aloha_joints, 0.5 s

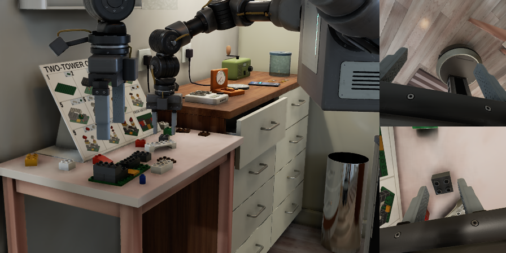R joints 92 52 -115 92 -66 1 42, 511 -430 39, 0 1 -100, -100 5 0, 48. L joints 122 39 -123 105 -73 20 152, 515 320 238, 0 0 -100, 0 -100 0, 110. Torso joints 718. Base. Camera 327 1155 441, 6 -97 -24, -100 -7 1
[2.131, 0.685, -2.143, 1.841, -1.268, 0.357, 2.658, 1.00, 1.599, 0.909, -2.005, 1.598, -1.153, 0.010, 0.739, 0.44, 0.718, 0.000, 0.000, 0.000]

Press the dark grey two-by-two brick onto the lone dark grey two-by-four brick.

[2.131, 0.685, -2.142, 1.840, -1.268, 0.358, 2.657, 1.00, 1.551, 0.888, -2.011, 1.562, -1.116, -0.008, 0.727, 0.10, 0.718, 0.000, 0.000, 0.000]
